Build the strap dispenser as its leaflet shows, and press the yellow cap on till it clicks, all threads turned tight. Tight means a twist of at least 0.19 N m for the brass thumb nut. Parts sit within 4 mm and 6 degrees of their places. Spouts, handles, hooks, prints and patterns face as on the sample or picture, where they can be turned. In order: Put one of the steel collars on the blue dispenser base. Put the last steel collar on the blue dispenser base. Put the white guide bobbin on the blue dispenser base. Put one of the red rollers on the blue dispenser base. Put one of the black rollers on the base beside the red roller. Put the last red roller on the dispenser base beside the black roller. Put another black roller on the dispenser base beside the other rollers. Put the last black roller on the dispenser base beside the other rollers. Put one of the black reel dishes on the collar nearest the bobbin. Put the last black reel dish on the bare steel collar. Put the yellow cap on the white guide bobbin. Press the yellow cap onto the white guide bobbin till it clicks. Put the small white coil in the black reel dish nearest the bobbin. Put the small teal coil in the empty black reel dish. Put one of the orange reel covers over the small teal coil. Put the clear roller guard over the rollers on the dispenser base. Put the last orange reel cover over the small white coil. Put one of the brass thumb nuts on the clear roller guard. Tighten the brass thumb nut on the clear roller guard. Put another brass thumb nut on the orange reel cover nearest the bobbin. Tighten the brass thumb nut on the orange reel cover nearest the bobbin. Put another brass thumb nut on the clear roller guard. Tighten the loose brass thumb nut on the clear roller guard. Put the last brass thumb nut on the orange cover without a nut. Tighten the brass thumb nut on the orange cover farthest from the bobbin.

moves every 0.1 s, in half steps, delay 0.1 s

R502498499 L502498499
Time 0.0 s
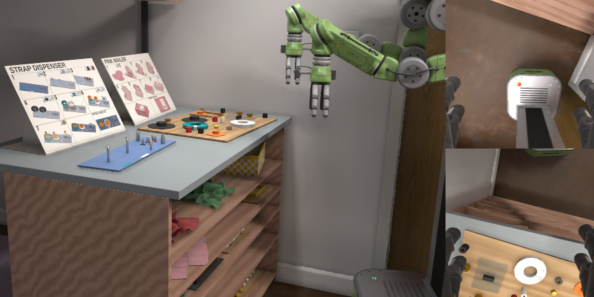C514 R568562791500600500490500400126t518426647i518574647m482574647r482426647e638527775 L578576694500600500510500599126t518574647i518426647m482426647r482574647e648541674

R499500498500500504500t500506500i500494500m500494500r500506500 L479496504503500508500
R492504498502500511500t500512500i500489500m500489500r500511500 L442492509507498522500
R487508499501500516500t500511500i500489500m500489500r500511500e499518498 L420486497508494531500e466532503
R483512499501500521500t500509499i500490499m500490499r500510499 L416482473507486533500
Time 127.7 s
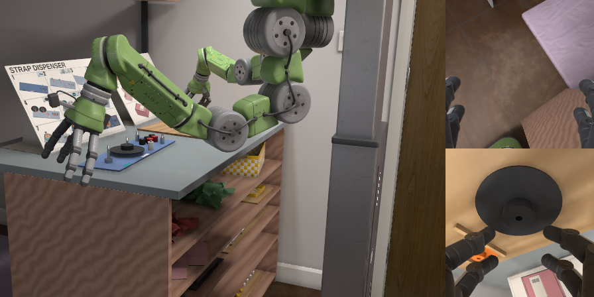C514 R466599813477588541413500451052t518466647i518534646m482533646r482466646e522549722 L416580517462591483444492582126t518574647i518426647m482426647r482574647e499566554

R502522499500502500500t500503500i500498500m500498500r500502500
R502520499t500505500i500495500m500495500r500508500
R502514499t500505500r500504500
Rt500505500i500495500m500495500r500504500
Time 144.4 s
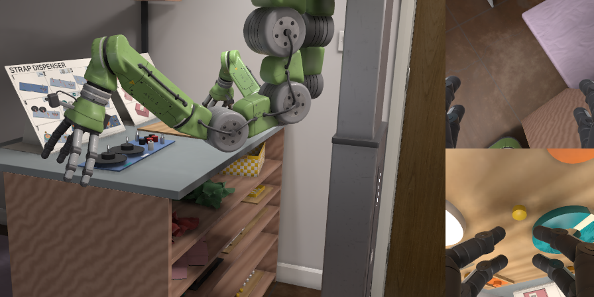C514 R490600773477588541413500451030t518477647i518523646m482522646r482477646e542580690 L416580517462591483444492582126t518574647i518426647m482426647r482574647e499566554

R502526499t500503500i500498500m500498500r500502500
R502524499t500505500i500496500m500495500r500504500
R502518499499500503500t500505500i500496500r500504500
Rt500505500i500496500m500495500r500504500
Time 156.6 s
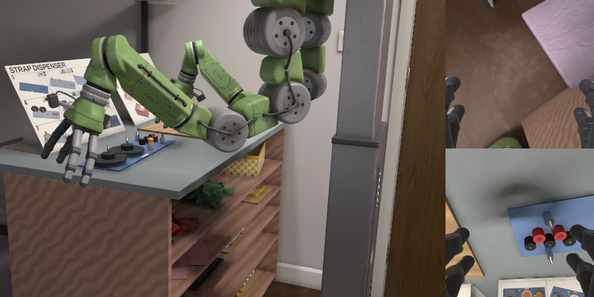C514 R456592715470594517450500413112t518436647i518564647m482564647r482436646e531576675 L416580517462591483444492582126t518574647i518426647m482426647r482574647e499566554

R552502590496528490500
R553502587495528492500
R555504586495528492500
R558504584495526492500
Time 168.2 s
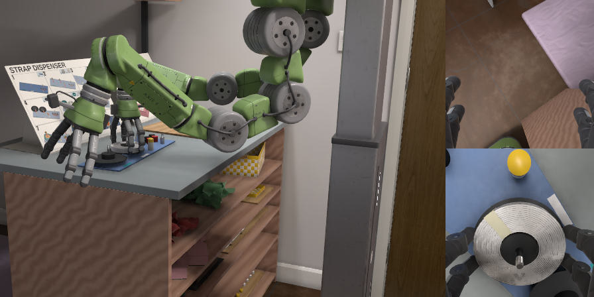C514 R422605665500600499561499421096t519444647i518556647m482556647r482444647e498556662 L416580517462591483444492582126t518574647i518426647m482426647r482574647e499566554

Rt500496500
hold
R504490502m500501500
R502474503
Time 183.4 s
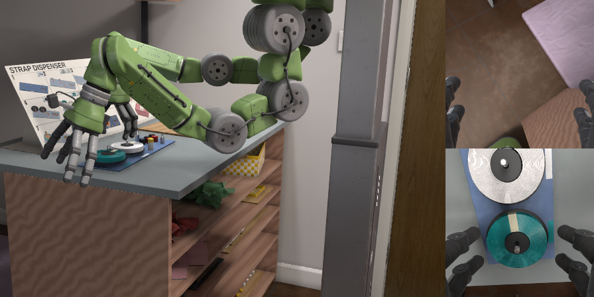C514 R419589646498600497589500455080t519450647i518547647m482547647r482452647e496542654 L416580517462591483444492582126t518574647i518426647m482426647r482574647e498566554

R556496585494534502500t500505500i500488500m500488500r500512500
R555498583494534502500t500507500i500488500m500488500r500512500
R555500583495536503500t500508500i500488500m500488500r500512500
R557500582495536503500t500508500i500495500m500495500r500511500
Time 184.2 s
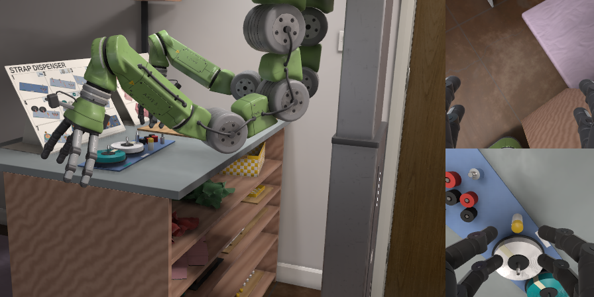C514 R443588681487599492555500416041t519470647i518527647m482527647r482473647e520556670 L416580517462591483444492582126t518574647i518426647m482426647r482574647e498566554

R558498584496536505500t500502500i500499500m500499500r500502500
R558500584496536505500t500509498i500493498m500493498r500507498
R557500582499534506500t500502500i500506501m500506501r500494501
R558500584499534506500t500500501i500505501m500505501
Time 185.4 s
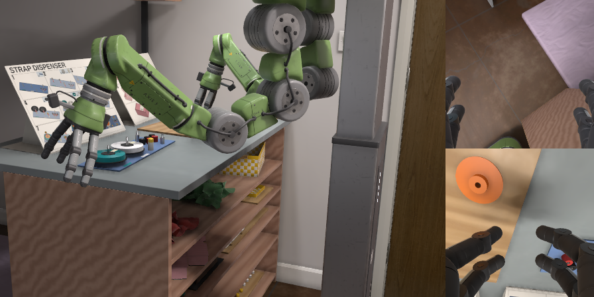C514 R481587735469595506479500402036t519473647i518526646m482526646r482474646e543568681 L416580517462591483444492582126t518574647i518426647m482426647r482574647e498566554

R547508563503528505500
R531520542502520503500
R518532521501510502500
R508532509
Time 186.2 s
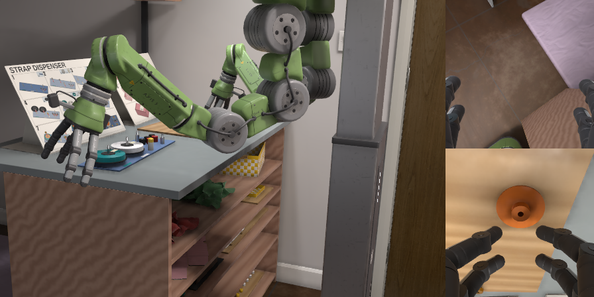C514 R489595745468594512465500406036t519473647i518526646m482526646r482474646e547574682 L416580517462591483444492582126t518574647i518426647m482426647r482574647e498566554

R502498499
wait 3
R499500498
hold
R502498499
hold
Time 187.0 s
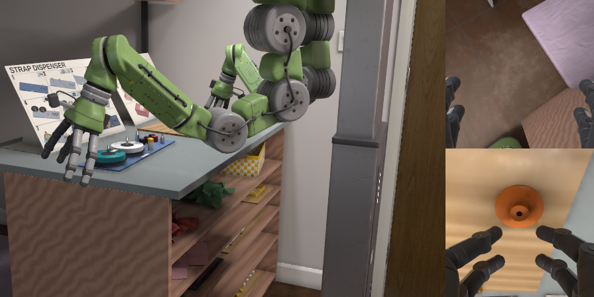C514 R488595745468594512465500406036t519473647i518526646m482526646r482474646e547574682 L416580517462591483444492582126t518574647i518426647m482426647r482574647e498566554

hold
R503508501
R502518499
R500524500
R502528499
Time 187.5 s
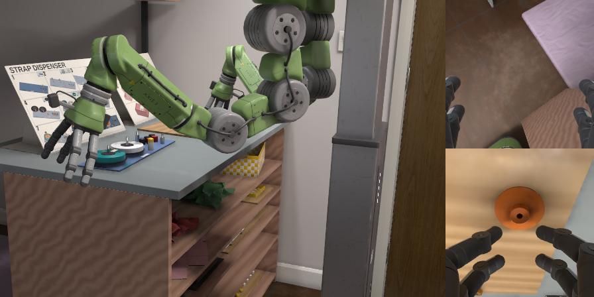C514 R488598745468594512465500406036t519473647i518526646m482526646r482474646e547575681 L416580517462591483444492582126t518574647i518426647m482426647r482574647e498566554

R502528499
R503526501t500504499i500498500m500498500r500502500
R503520501t500506499i500496500m500495500r500504500
R503514501t500505500i500496500
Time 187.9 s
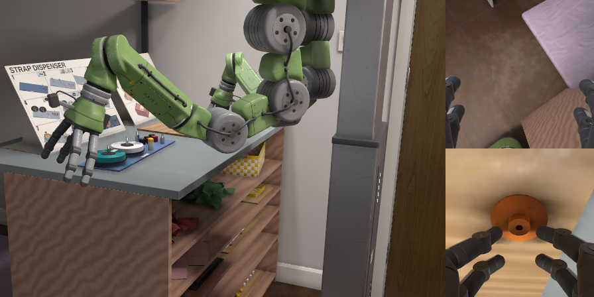C514 R488604745468594512465500406034t519476646i518525646m482525646r482475646e548577679 L416580517462591483444492582126t518574647i518426647m482426647r482574647e498566554

R502508499t500504500i500496500m500496500r500504500
Rt500504500i500496500m500496500r500504500
Rt500505500i500496500m500496500r500504500
Rt500499500i500496500m500496500r500504500
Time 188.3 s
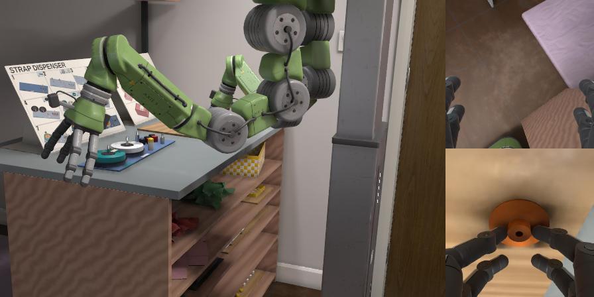C514 R488605745468594512465500406024t519481646i518521646m482520646r482480646e548578679 L416580517462591483444492582126t518574647i518426647m482426647r482574647e498566554

Ri500501500m500496500r500504500
Rm500496500r500504500
Rm500496500r500504500
Rm500495500r500504500
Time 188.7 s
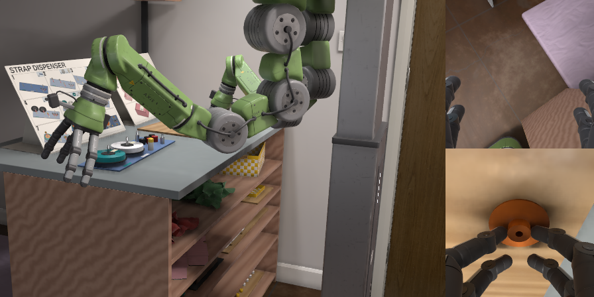C514 R488605745468594512465500406025t519480646i518520646m482515646r482484646e548578679 L416580517462591483444492582126t518574647i518426647m482426647r482574647e498566554

Rr500504500
Rm500495500r500504500
Rm500495500r500504500
Rm500495500r500504500
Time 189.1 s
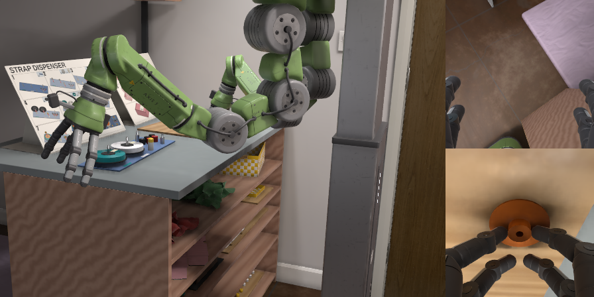C514 R488605745468594512465500406025t519480646i518521646m482510647r482489646e548578679 L416580517462591483444492582126t518574647i518426647m482426647r482574647e498566554

Rm500495500r500504500
Rr500504500
Rr500505500
Rt500506498i500492498m500491496r500508496
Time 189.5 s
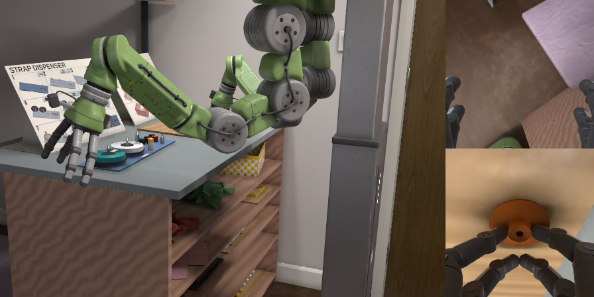C514 R488605745468594512465500406025t519480646i518521646m482506647r482492647e548578679 L416580517462591483444492582126t518574647i518426647m482426647r482574647e498566554

Rt500512496i500483494m500483491r500516491
Rt500516494i500477491m500476486r500522487
Rt500510497i500485495m500484492r500515493
Rt500505498i500492497m500490495r500508496
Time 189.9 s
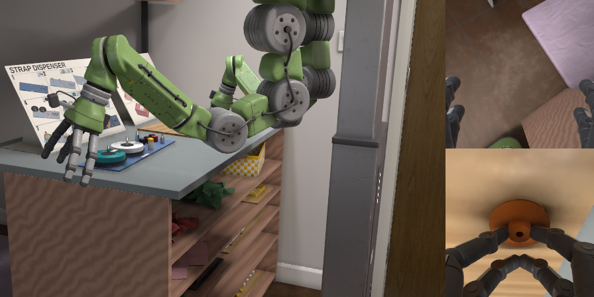C514 R488605745468594512465500406020t519482646i518518645m482505646r482494646e548578679 L416580517462591483444492582126t518574647i518426647m482426647r482574647e498566554

hold
Ri500492498r500509496
hold
R502498499
R500484496
R492470488498498501500
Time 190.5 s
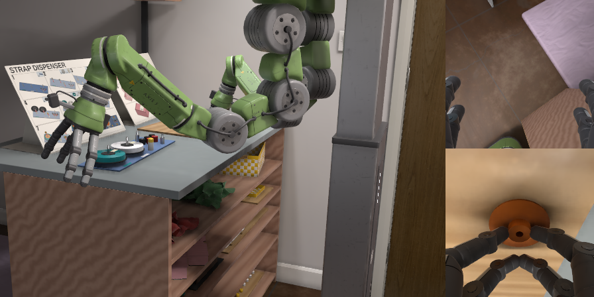C514 R488604745468594512465500407021t519482646i518519646m482505646r482493646e548577679 L416580517462591483444492582126t518574647i518426647m482426647r482574647e498566554

R476466466498494501500
R460470440500492500500
R450478425500490500500
R446486418500488500500
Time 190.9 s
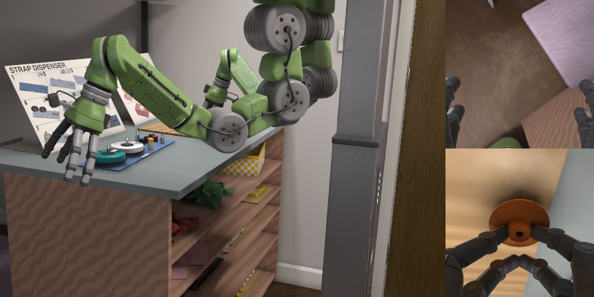C514 R480598734467594510470500405021t519482646i518519646m482505646r482493646e546576677 L416580517462591483444492582126t518574647i518426647m482426647r482574647e498566554

R443488418498486501500
R444490419498486501500t500507498i500490496m500489494r500511495
R446490418498488501500t500508498i500487496m500487494r500513494
R446488418498488501500t500507498i500490497m500489495r500511495
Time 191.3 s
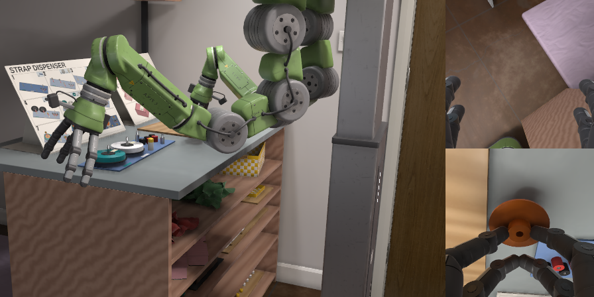C514 R467596715467594507479500402021t519482646i518518646m482504646r482493646e542576673 L416580517462591483444492582126t518574647i518426647m482426647r482574647e498566554

R444488419498488501500t500506498i500491497m500490495r500510496
R444490419498488501500i500490497m500489495
R446490418498486501500t500508497i500488495m500487493r500513494
R447488420499486503500t500510496i500485494m500484492r500515492
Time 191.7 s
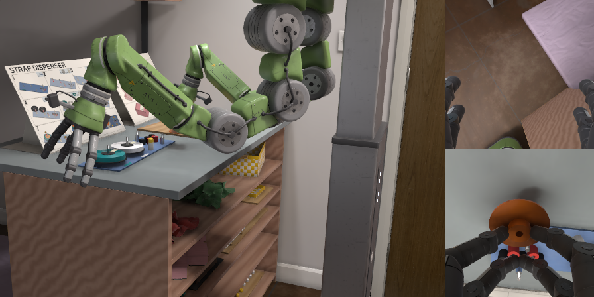C514 R454594697466594503488500401021t519482646i518518646m482505646r482493646e536574670 L416580517462591483444492582126t518574647i518426647m482426647r482574647e498566554

R447490420500488500500t500512495i500483493m500482490r500517491
R447490420500488500500t500513495i500481493m500480489r500519490
R448488422498488501500t500514495i500479492m500478488r500521489
R452490429498488501500
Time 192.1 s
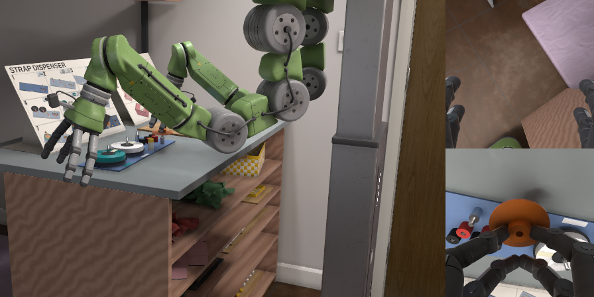C514 R441592680466594501497500400019t519482646i518518646m482504646r482494646e527572666 L416580517462591483444492582126t518574647i518426647m482426647r482574647e498566554

R459490439498490501500i500479491
R466492450499492503500
R477494465499494503500t499512495i500483493m500482490r500518491
R488494477498496501500t499510496i500485494m500484491r500516492
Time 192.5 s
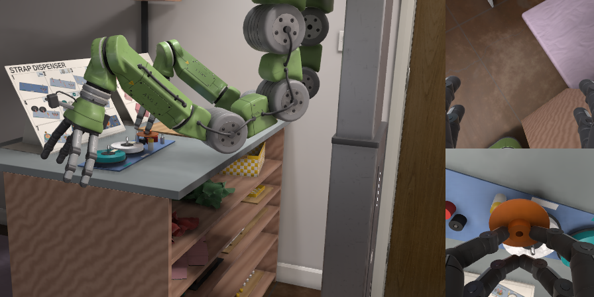C514 R432590668466594499504500400019t519482646i518518646m482504646r482494646e521570663 L416580517462591483444492582126t518574647i518426647m482426647r482574647e498566554

R496498490t500505498i500492497m500490495r500509496
hold
Rt500506498
Rr500510496
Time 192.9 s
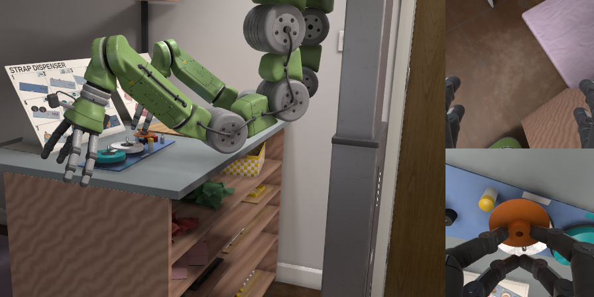C514 R432590667466594498505499400021t519482646i518518646m482504646r482493646e520569663 L416580517462591483444492582126t518574647i518426647m482426647r482574647e498566554

hold
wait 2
R502498503
hold
hold
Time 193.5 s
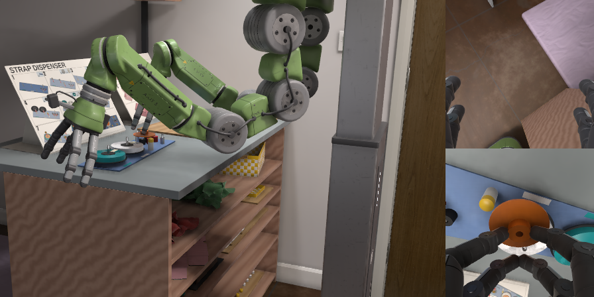C514 R432590667466594498505499400021t518482646i518518646m482504646r482493646e520569663 L416580517462591483444492582126t518574647i518426647m482426647r482574647e498566554

hold
R498484494
R490472480500496500500
R471476454500492500500
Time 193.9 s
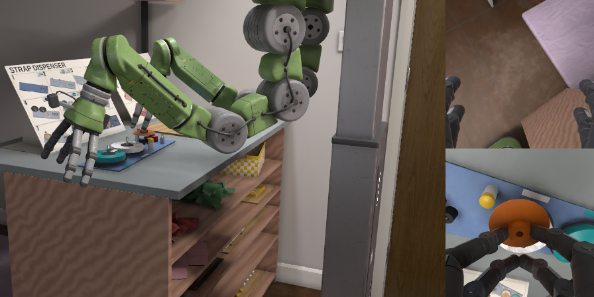C514 R430587665466594497506499400021t518482646i518518646m482504646r482493646e518568662 L416580517462591483444492582126t518574647i518426647m482426647r482574647e498566554

R454488432500490500500
R444494419500488500500t500507498i500490497m500489495r500511495
R444498415499486503500t500509498i500487496m500486494r500514494
R450500421499488503500t500510496i500485494m500484492r500516492
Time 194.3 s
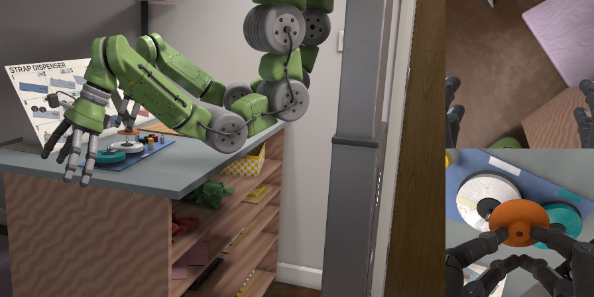C514 R418586649466594495515500401020t518482646i518518646m482504646r482493646e508562656 L416580517462591483444492582126t518574647i518426647m482426647r482574647e498566554

R456502431498490501500t500512495i500483493m500482490r500518491
R467506448498492501500t500513495i500481492m500480489r500520490
R477512465499494503500t500514494i500478491m500478487r500522488
R489518483
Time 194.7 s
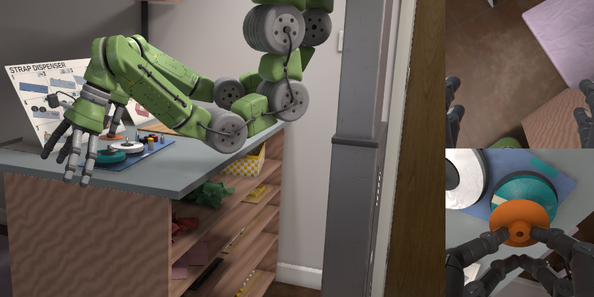C514 R410588637467594493521500402019t518483646i518518646m482504646r482494646e501558651 L416580517462591483444492582126t518574647i518426647m482426647r482574647e498566554

R500518496t500515494
R504512502t500510497i500485495m500484492r500516493
Rt500505498i500491497m500490495r500510496
hold
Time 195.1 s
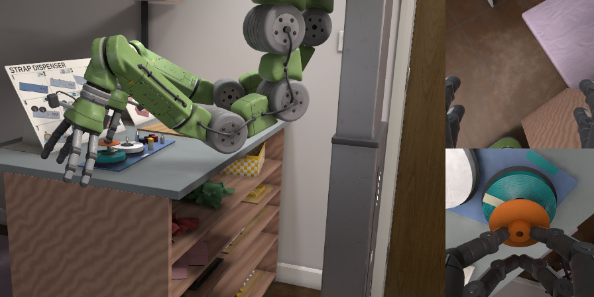C514 R409591636466594493521500402020t519482646i518518646m482504646r482493646e502559651 L416580517462591483444492582126t518574647i518426647m482426647r482574647e498566554

Rt500506498
Rm500489495
R503500501
R503502501
R503504501
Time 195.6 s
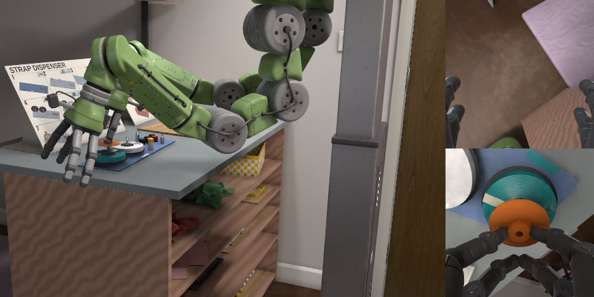C514 R409591636466594493521500402020t519482646i518518646m482505646r482493646e502560651 L416580517462591483444492582126t518574647i518426647m482426647r482574647e498566554

R503504501
R503506501
R503508501
R503510501
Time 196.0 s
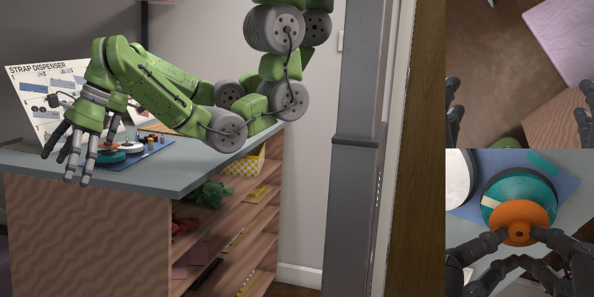C514 R409593636466594492521500402020t519482646i518518646m482505646r482493646e502560651 L416580517462591483444492582126t518574647i518426647m482426647r482574647e498566554

R501508502
R503508501
R503510501
R503510501
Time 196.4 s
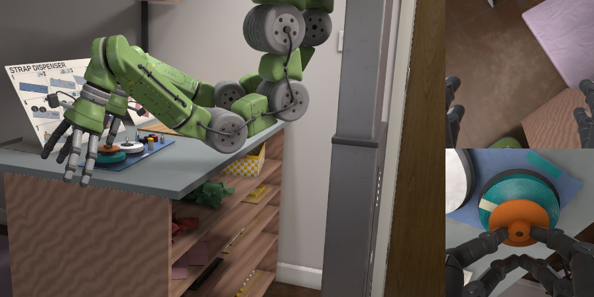C514 R409595636466594493521500402020t519481646i518518646m482505646r482493646e503561651 L416580517462591483444492582126t518574647i518426647m482426647r482574647e498566554

R504510502
R504508502
R501508502t500505499i500493498m500492497r500508497
R501506502t500502499i500498499m500497499r500503499
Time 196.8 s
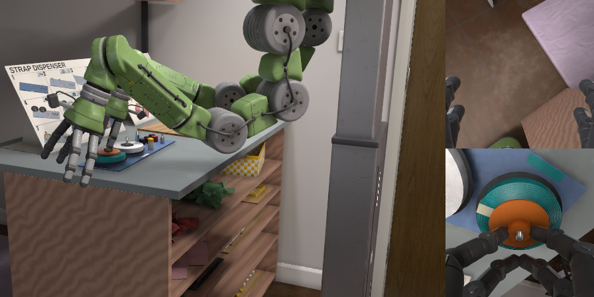C514 R409598636466594492521500402021t519481646i518518646m482505646r482493646e503562651 L416580517462591483444492582126t518574647i518426647m482426647r482574647e498566554

Rt500499500i500501500m500501500r500499500
Ri500501500r500499500
R503500501t500498500i500501500m500502500r500498500
Rt500497500i500502500m500502500r500498500
Rt500493500i500506500m500507500r500493500
Rt500488500i500512500m500516500r500483500
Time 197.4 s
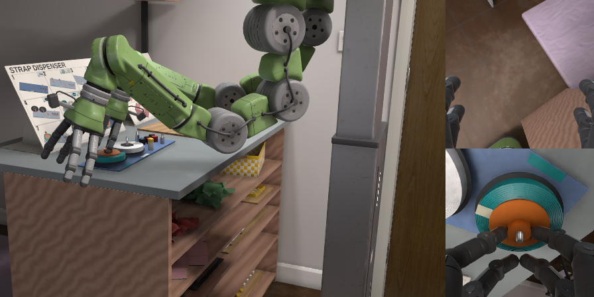C514 R409598636466594493521500402026t519479646i518521646m482508647r482490647e503562651 L416580517462591483444492582126t518574647i518426647m482426647r482574647e498566554

Rt500488500i500513500m500518500
Rt500490500i500512500
R503496501i500508500
R503486501t500502501i500498501
